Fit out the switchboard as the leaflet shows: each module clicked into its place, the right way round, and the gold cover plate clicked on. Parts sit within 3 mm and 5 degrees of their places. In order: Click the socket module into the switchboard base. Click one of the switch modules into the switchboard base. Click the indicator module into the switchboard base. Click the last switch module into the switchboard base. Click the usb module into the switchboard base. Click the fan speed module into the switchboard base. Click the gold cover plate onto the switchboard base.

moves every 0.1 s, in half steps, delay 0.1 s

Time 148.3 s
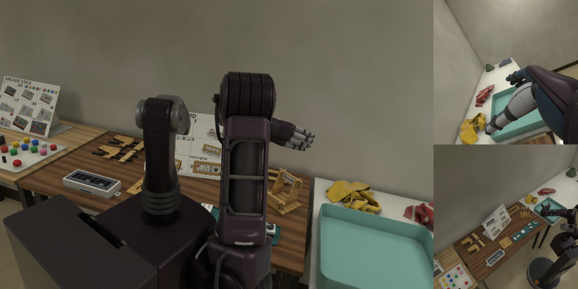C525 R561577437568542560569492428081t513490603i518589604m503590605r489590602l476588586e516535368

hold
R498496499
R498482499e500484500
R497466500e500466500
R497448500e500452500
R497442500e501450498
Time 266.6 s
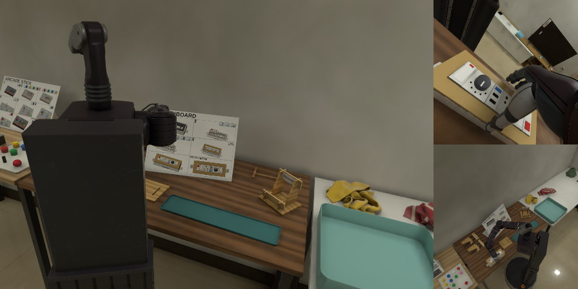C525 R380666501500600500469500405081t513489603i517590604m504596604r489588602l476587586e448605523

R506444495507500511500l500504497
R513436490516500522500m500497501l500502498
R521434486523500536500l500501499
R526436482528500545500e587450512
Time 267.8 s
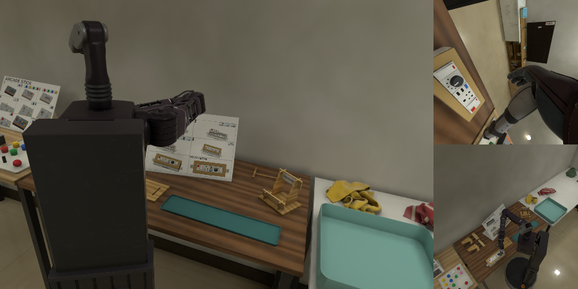C525 R390636495439570538463517409081t513484601i518594601m503594603r489594600l476592583e484590524

R508484493512500517500
R502492497
hold
hold
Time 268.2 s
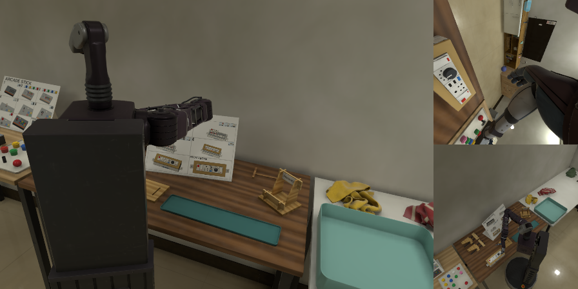C525 R392632494431557544460520411081t513484601i518594601m503594603r489594600l476592582e490595522

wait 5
R497500498
hold
hold
hold
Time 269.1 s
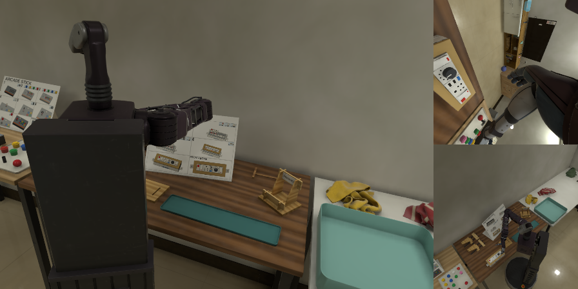C525 R391632494431557544460520411081t513484601i518594601m503594603r489594600l476592582e490595522

hold
hold
hold
hold
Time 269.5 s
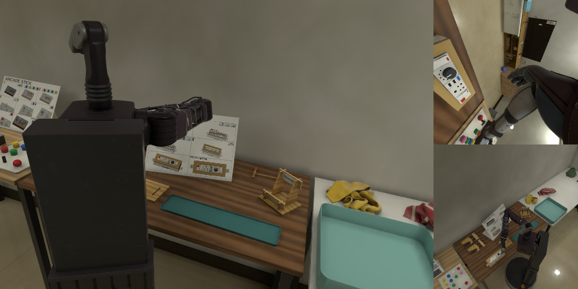C525 R391632494431557544460520411081t513484601i518594601m503594603r489594600l476592582e490595522

hold
hold
hold
hold
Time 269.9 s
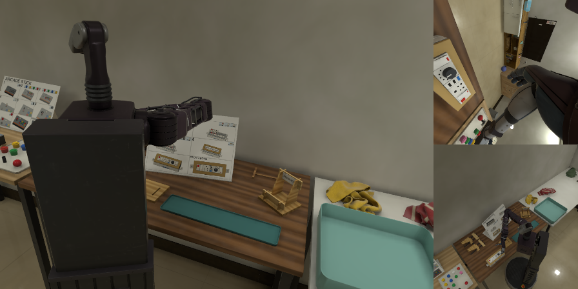C525 R391632494431557544460520411081t513484601i518594601m503594603r489594600l476592582e490595522

done
